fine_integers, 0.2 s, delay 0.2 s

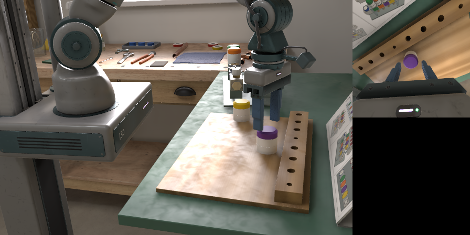R 501 -39 82, 0 0 -100, -54 -84 0, 56. Base. Camera 484 -824 397, -21 91 -36, 98 21 -6
50058,-3911,8232,-30118,8789,-21,5569,0,0,0

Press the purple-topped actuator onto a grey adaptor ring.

50114,-3818,7500,-30120,8807,-31,5569,2,5,1
